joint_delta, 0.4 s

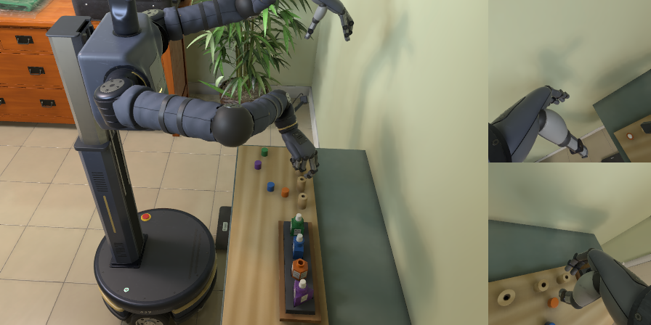R joints 101 30 -115 103 62 -87 122, 563 -170 137, 0 0 -100, 71 -71 0, 37, tips 15 21 124, 24 72 125, 6 73 126, -10 40 66, -21 39 60. L joints 99 15 -55 75 55 -106 46, 625 76 451, 0 0 -100, -100 0 0, 96, tips 15 12 123, 21 -106 124, 4 -106 125, -13 -107 122, -28 -104 102. Torso joints 693. Base. Camera 399 -1105 985, -1 75 -66, 100 3 2

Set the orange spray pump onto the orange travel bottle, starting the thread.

R496452499502425707244501t500500500i500500500m500499500r500500500l500500500 L501499500499500500500500 T499 B500500500
